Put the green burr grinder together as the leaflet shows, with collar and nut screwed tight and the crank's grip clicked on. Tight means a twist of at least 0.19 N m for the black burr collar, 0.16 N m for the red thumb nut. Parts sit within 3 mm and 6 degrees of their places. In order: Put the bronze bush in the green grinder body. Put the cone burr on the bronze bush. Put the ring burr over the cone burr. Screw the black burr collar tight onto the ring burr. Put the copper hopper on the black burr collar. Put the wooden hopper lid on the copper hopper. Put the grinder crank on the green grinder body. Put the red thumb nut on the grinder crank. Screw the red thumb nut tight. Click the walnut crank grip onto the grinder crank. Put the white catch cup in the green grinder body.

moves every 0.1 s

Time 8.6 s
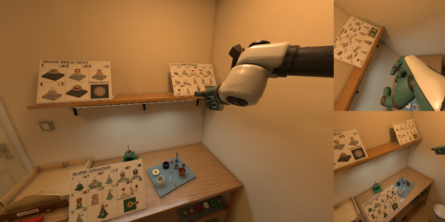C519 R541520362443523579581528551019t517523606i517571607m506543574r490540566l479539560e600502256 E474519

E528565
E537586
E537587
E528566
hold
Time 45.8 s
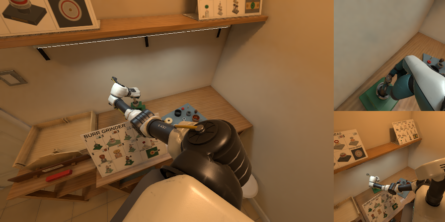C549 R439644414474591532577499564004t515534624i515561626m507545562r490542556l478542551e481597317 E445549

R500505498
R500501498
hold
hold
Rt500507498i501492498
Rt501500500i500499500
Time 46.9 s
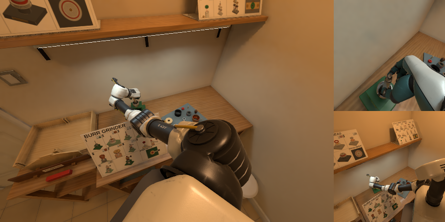C549 R439645414474591532577500564018t515524624i515571625m507543565r490540559l478541553e481596317 E445549

Ri500501500m500500506l501497504
Rm500500506r500500504l501498505
Rm499500505r500500502
Rr500500502
Rr500500502l500500502
Rr500500502
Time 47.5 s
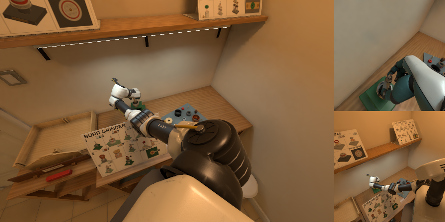C549 R439645414474591532577500564019t515523624i515571625m506543573r490540565l479539559e481596318 E445549

hold
hold
R501488498
R501477498
R501463498
R503456498t500494500i499506500
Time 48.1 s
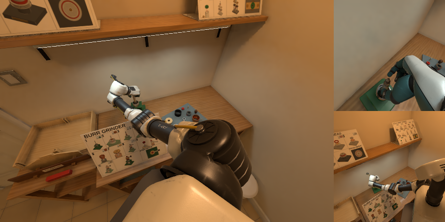C549 R440637414474591532577500564019t515523624i515571625m506543573r490540566l478539560e482597318 E445549

R514456498t500489500i499511500
R527464498i500510500
R543480499
R553492499
R557501498500502500500
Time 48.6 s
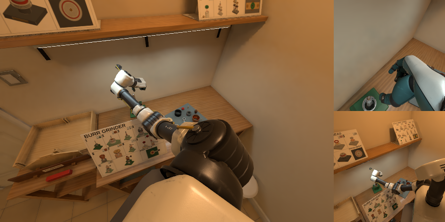C549 R456623414474591533577500564036t515512624i515582625m506543574r490540566l478539560e495605320 E445549

R557502497500503500500
R556504497499504499500
R556505497499505499500
R556507496499507499500
R555509495499509499500
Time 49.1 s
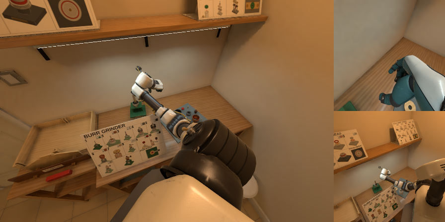C549 R482626414476591534581500559036t515512624i515582625m506543574r490540566l478539560e522611323 E445549

R555511495499511499500
R554513495499513499500
R553515494498515499500
R551517493498517499500
R547519493498518499500
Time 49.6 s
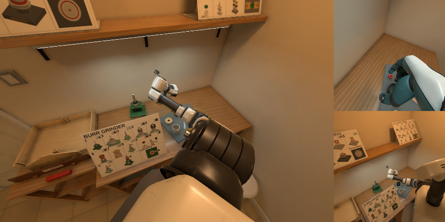C549 R510634412485592536592500539036t515512624i515582625m506543574r490540566l478539560e547607324 E445549

R545521493497519499500
R539520493497520500500
R536521493497520500500
R532521493498520499500
R529520493498520499500
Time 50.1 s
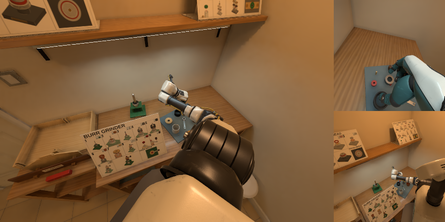C549 R534647408500594535600500501036t515512624i515582625m506543574r490540566l478539560e554604324 E445549

R525520493498520500500
R524520494498519501500
R523521494497519501500
R521521494498519500500
R517524494498517500500
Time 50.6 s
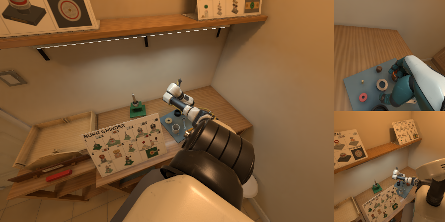C549 R546657406509595530595500470036t515512624i515582625m506543574r490540566l478539560e548605325 E445549

R513526495498513500500
R509526496499509500500
R505525497500505500500
R502522497
R500517498
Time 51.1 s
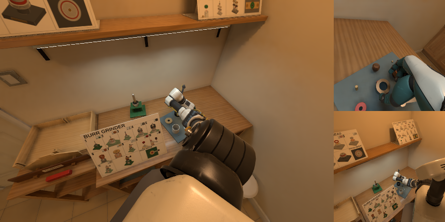C549 R552672404514596526588500453036t515512624i515582625m506543574r490540566l478539560e537607326 E445549

R500510498
hold
hold
hold
R500503499t501502500i500499500
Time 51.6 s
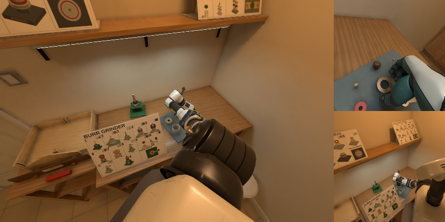C549 R552676404514596526589500454036t515512624i515582625m506543574r490540566l478539560e534607326 E445549

R500509499i500498500
R500511499500501500500t500501500
R500509499
R499505498
hold
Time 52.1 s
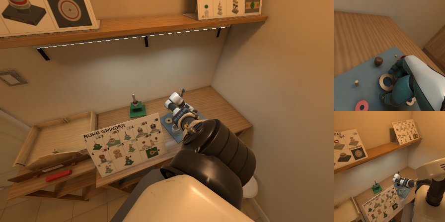C549 R552681404514596525588500453034t515513624i515581625m506543574r490540566l478539560e526605329 E445549

hold
Rt500504500i500495500
hold
Rt500504500i500495500
Rt500504500i500495500
Rt500504500i500495500
Rt500504500i499500500
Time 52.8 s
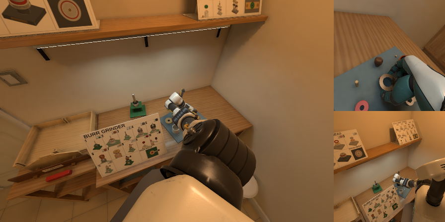C549 R552681405514596526588500453024t515519624i515574626m506543573r490540566l479539560e526605329 E445549

Rt500501500i500497500
Rt501506499i501491499m500500499r500500499l501500499
Rt501512498i502486497m501500497r500500497l501500497
Rt501514497i502485496
Rt501515497i502484496m500500497r500500497l501500497
Ri501485497m500500497r500500497l501500497
R500496498m500500497
Rm500500497r500500497l500500498
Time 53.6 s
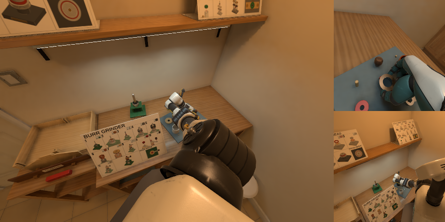C549 R552681405514596526588500453023t515520624i515573625m506543568r490540561l479539555e526605329 E445549

Rt501515497m500500497r500501497l500500498
hold
Rm500500497r500501498l500501498
hold
hold
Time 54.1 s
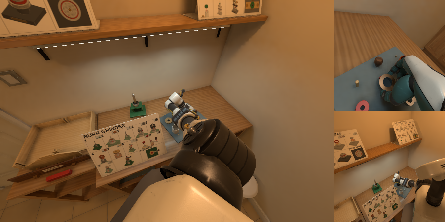C549 R552681405514596526588500453023t515520624i515573625m506543564r490541557l479540552e526605329 E445549

Rm500501499r499501499l500501499
R500496496
hold
R500496497m500501499r500502499l500501499
hold
hold
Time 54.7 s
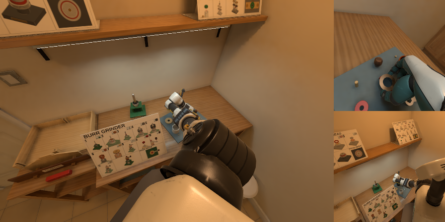C549 R552681404514596526588500453024t515520624i515573625m506545563r490543556l478542551e527605328 E445549

R500487498
R498477498500499500500
R494469498500494500500
R488464498500490500500
R482463499500486500500
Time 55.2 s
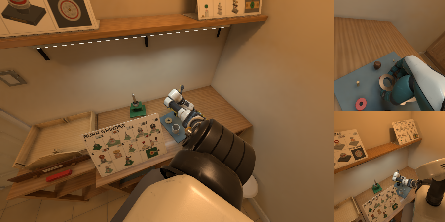C549 R550672404513596526591500458024t515520624i515573625m506545562r490543556l478542551e540608325 E445549

R477464501500483500500
R474466501500481500500
R473468501500480500500
R473470501500480500500
R473472501500480500500
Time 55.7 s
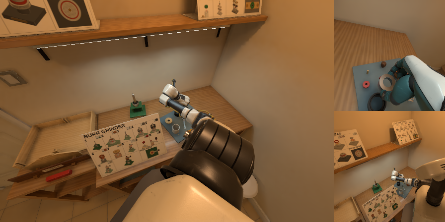C549 R536654406503595530600500492024t515520624i515573625m506545562r490543556l478542551e549606323 E445549

R473473501500480500500
R473474502500480500500
R473475503500481500500
R472476502500481500500
R471478502500480501500
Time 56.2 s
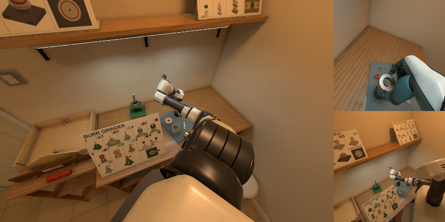C549 R522642407493596528596499527024t515520624i515573625m506545562r490543556l478542551e551605323 E445549

R471478502500480501500
R471479502500480500500t500515497
R471480502500480500500
R472481502500481500500
R471481502500481500500
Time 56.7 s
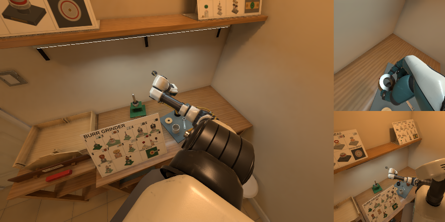C549 R507632408483596523581500559024t514520624i515573625m506545562r490543556l478542551e549605325 E445549

R471482503500480500500
R471483503500480501500
R471483503501480501500
R470483502501480500500
R470484502500480500500
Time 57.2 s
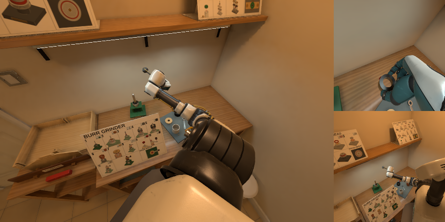C549 R491624410476596516555500584024t514520624i515573625m506545562r490543556l478542551e544605327 E445549

R470484502500481500500
R470485502500481501500
R470486503500480501500
R470486503500480500500
R470486502501480500500
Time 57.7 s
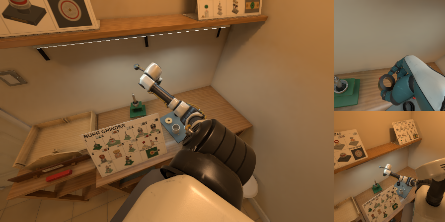C549 R476617411472596506522501598024t514520624i515573625m506545562r490543556l478542551e534604329 E445549

R470487502501481501500
R470488502500481501500
R471487502500481500500
R471487502501481500500
R470487502501481500500
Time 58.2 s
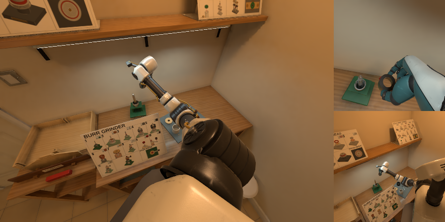C549 R460612413471596496487500599024t514520624i515573625m506545562r490543556l478542551e522601332 E445549

R469489502500480500500
R470493502500480501500
R471497502500481501500
R476502501501484500500
R480506501501487500500
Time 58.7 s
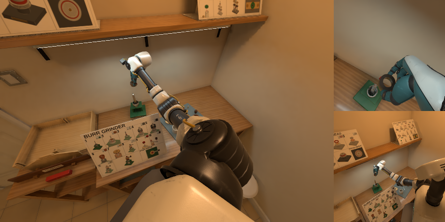C549 R445610414474596487455500589024t514520624i515573625m506545562r490543556l478542551e508594334 E445549

R484513500500490500500
R487518500500492501500
R491523499501494500500
R495525499501496500500
R498523498
